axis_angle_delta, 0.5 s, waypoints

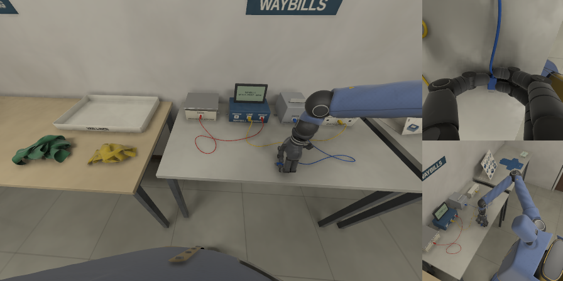R 622 -239 2, 0 2 -100, -98 -19 0, 7, tips 0 -17 158, 15 9 159, -15 16 159. Base. Camera 134 12 638, 66 16 -73, 22 -97 0

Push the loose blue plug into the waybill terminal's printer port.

position: 0.5 0.6 3.6; gripper: 0.0; thumb: 0.0 1.7 -0.9; index: 0.0 -1.4 -0.7; middle: 0.0 -1.5 -0.7
base: 0.0 0.0 0.0
